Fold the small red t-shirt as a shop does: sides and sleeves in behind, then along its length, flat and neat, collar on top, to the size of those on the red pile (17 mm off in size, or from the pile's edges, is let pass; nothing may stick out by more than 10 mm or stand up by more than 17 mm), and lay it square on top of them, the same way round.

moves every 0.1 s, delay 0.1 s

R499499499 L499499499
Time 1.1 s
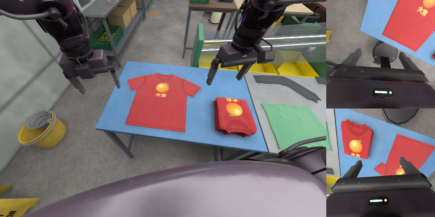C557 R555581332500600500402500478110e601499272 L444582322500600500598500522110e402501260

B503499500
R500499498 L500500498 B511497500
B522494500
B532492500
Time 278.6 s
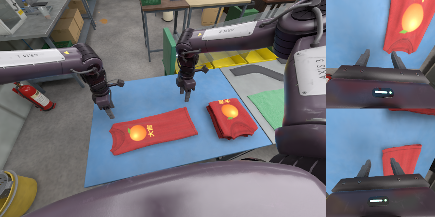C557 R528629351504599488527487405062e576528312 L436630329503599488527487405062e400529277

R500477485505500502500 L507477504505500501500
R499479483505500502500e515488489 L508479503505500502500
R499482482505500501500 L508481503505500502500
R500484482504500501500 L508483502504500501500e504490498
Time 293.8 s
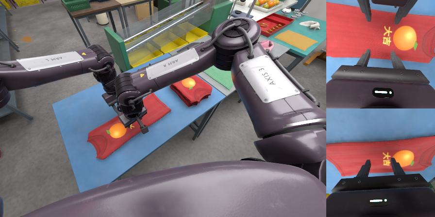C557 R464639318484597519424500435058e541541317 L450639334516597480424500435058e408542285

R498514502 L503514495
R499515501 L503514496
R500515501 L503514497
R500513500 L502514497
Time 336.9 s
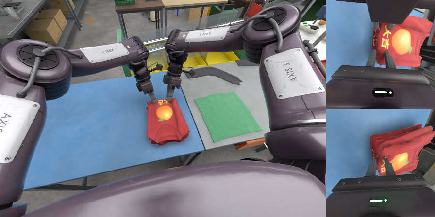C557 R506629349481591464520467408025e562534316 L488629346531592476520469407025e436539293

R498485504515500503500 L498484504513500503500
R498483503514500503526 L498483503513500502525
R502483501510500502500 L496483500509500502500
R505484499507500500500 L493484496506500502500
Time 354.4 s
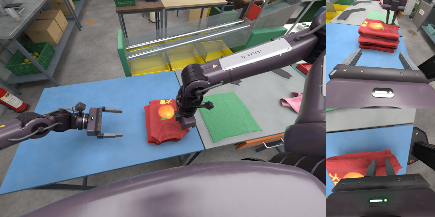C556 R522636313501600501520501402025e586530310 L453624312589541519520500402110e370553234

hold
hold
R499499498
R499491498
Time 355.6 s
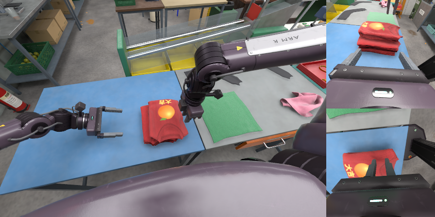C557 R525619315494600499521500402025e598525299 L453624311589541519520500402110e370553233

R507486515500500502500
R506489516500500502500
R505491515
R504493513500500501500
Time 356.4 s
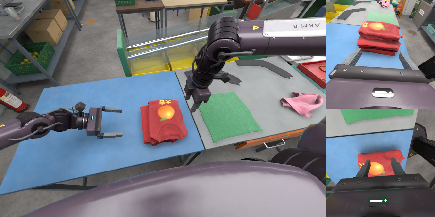C557 R528612325490599498520500402060e601524297 L453624311589541519520500402110e370553233

L502498499499497500460
L504496500497495502460
L505495500495494503460
L505495501495494503500
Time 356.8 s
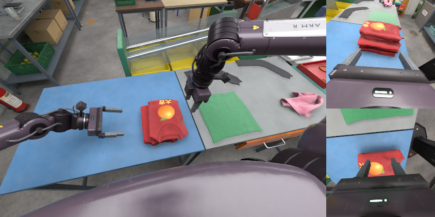C557 R528612325490599498520500402060e601524297 L455623311587544522527496404110e369552232

L505495501494493503500
L505495501494493503460
L506494501494492504463
L506495501493491505500
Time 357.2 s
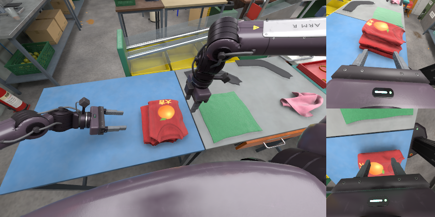C557 R528612325490599498520500402060e601524297 L457621312582551527538489408059e369551230

L507495502493491504500
L508495502493491504500
L508495501492490505500
L508495502491490505500
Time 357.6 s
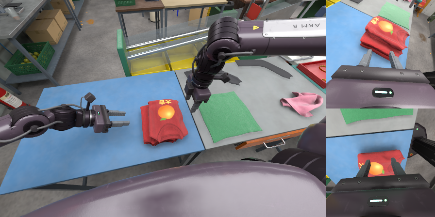C557 R528612325490599498520500402060e601524297 L460619313573560532552482416050e369550231

L508496502491490505500
L508496502492489505500
L509496502491489505500e504491519
L509497501491489506500e507488524
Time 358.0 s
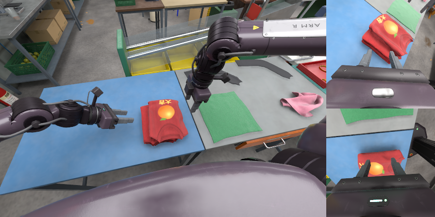C557 R528612325490599498520500402060e601524297 L464617315563569535566475429050e370548237

L509498502491488506500
L509498502490488505500
L509498502490488506500
L509499502490488506500
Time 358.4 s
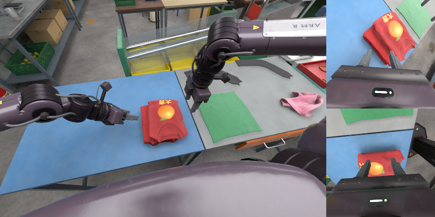C557 R528612325490599498520500402060e601524297 L467617316550580534580473447050e374543249

L509500502491489505500
L509500502491489505500
L509500502491489506500
L509501502491489505500
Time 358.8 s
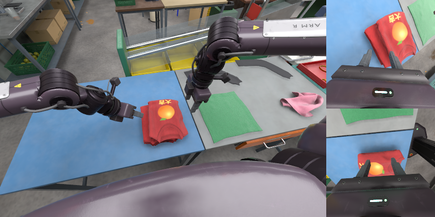C557 R528612325490599498520500402060e601524296 L471617317537588530590474465050e382538262

L509502501491489505500
L509502501491489505500
L508503502492490505500
L508504502492490505500
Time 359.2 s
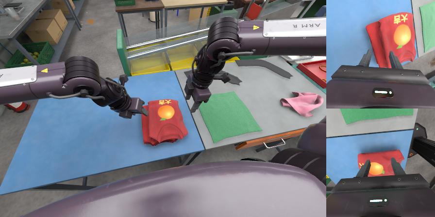C557 R528612325490599498520500402060e601524296 L475618319526594523596477484050e392536273

L507504501492490504500e524494519
L507504501493491504500
L507503501493492504500
L506504501493492504500
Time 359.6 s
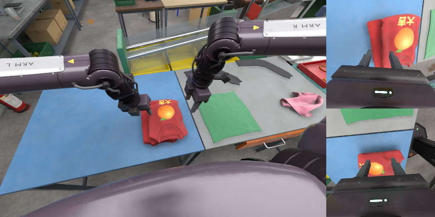C557 R528612325490599498520500402060e601524296 L479620320517598514598483500050e402534280

L505504501494492504500
L505504501494493503500
L505504501495493503500e515507510
L505504501496494503500e514513510
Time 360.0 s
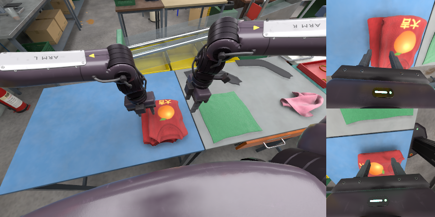C557 R528612325490599498520500402060e601524296 L481622321510599507598489514050e409535285

L505504500496495503500e514518510
L503503500496495502500e512519508
L501502499497497501500
hold
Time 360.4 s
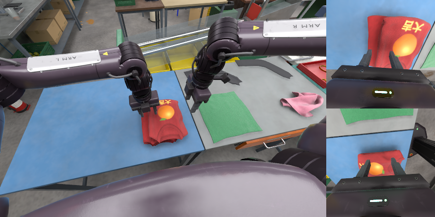C557 R528612325490599498520500402060e601524296 L483624321507600501598493521050e413541288

hold
L499499499501500500500
L500499499
L500501499
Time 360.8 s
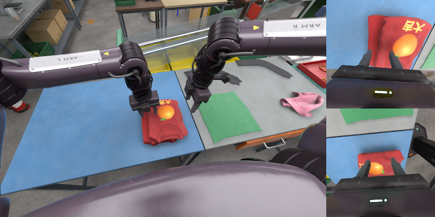C557 R528612325490599498521500402060e601524296 L483624321507600502598493521050e414541288

L499505499
L499509498
L499511498
L499513499e502502501
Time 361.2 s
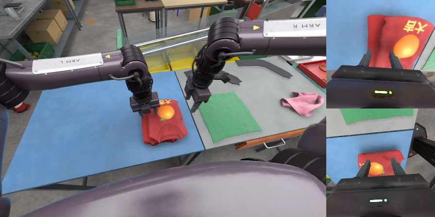C557 R528612325490599498520500402060e601524296 L483628321507600502598493521050e414543288

Re498497501 L500513499e503500502
L500511499e504503502
L499510499e501505501
L498510499e502504501
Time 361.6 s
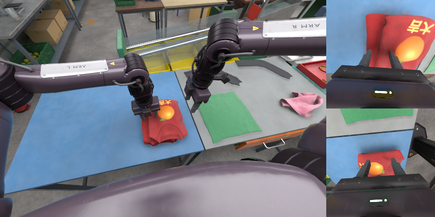C557 R528612325490599498521500402060e600524296 L483634321507600502598493521050e415545289

L499507499e502503501
L500505499e503503501
L499506498e500506500
L499504498
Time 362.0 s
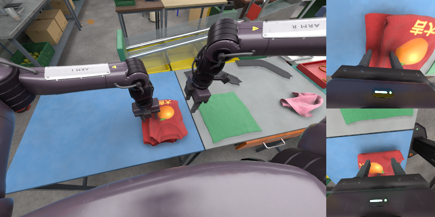C557 R528611325490599498521500402060e601524296 L483635321507600502598493521050e415545289

hold
hold
hold
hold
hold
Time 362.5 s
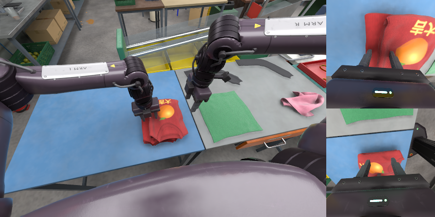C557 R528611325490599498520500402060e601523296 L483635321508600502598492521050e414545289

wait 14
L500503499500500500496
L500503499500500500493
L501503499
L502503499500500500500
L500503499500500500496
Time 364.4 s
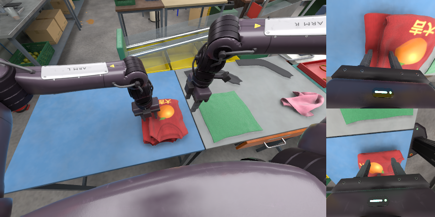C557 R528611325490599498520500402060e601523296 L484635322509600502597491520043e414545289

L500503499500500499493
L500503498
L499503498500500500496
L500503499500500500500
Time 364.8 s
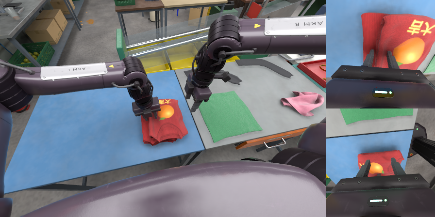C557 R528611325490599498520500402060e600523296 L485635322511599503597489520033e413545289

L500503498500500500497
L500503498500500499500
L500503499500500499496
hold
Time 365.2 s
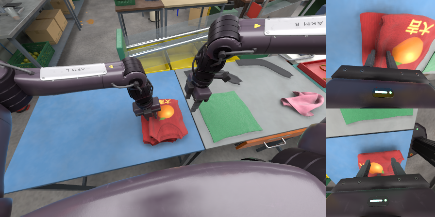C557 R528611325490599498520500402060e600523296 L486635322513599503597486520027e413546288

L500503498500500500496
L501503499
L500503499500500500496
L500503498500500499500
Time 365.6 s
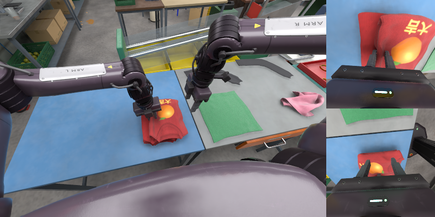C557 R528611325490599498520500402060e601523296 L486635322514599504597485520020e413546289

L500503498500500499496
L501503499
L500503499500500500496
L500503499500500499500
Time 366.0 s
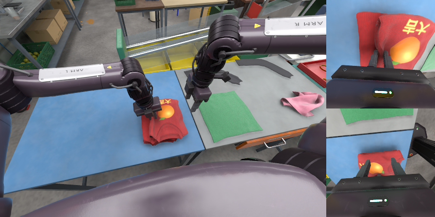C557 R528611325490599498520500402060e601523296 L487634322516599504597483520013e412547288

L500503499500500499493
L501503499500500499494
L501503498500500499500
L501503498500500498500
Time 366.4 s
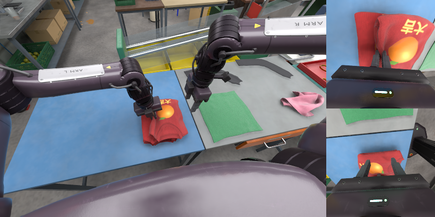C557 R528611325490599498520500402060e601523296 L488634323518598504596481520007e411547288

L501503498500500498500
hold
hold
hold
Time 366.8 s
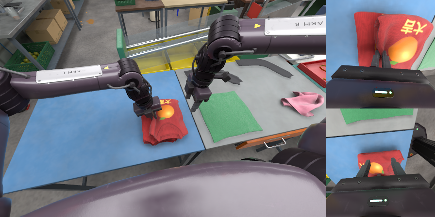C557 R528611325490599498520500402060e601523296 L488634323520598504596479520007e411548287

L501500498500500498500
L501498498501500495500
L500496499502500492500
L499495498502500490500
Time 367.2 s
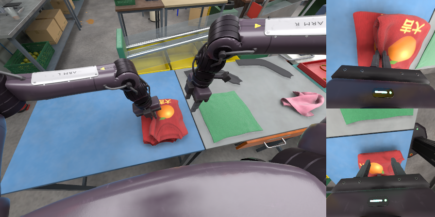C557 R528611325490599498520500402060e601523296 L488633322526596506594473520007e406549285

L498495498502500488500
L497495498503500487500
L497495498503500486500e475509481
L496496498503500486500
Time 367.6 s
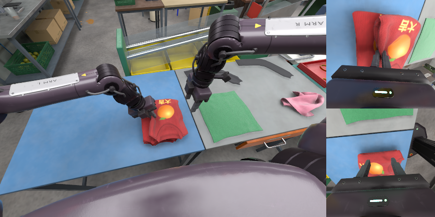C557 R528610325490599498520500402060e601523296 L488631322544589509587455518007e395553277

L495496498503500486500
L495496498503500487500
L495498498503500488500
L495499498502500488500
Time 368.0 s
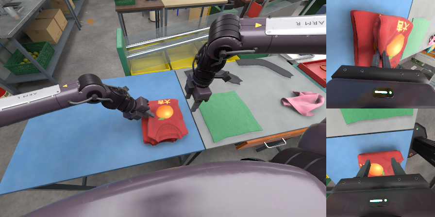C557 R528610325490599498520500402060e601523296 L486630322561578513577438516007e386558267

L496499498502500489500
L496499498502500491500
L496499498502500493500
L496500498501500495500
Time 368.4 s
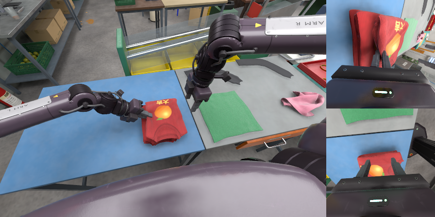C557 R528610325490599498520500402060e601523296 L484630321571569515567427514007e381561260

hold
L499499499500500499500
L500499499
hold
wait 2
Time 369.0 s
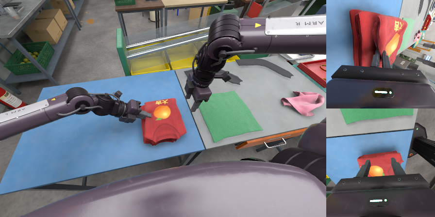C557 R528610325490599498520500402060e601523296 L483630321573567515566426514007e381562259

hold
L501499498
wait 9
L501500499
L503501500
L504501500500500501500
